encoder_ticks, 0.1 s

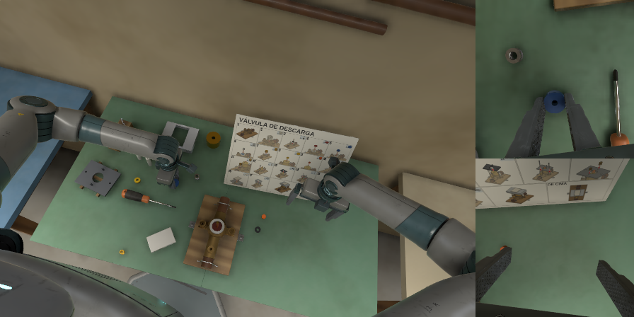R joints 86 53 -119 107 77 -60 58, 534 -338 149, 0 0 -100, 0 -100 0, 128. L joints 54 33 -95 101 54 -73 -6, 485 147 18, 0 0 -100, -99 -16 0, 30. Torso joints 925. Base. Camera 165 -131 1037, 45 8 -89, 36 -93 10
3027,2649,691,3261,2923,1366,2708,128,2658,2423,968,3196,2659,1214,1980,30,925,0,0,2048

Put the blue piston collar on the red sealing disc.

3027,2649,691,3261,2923,1366,2708,128,2672,2429,975,3224,2670,1193,1991,0,925,0,0,2048
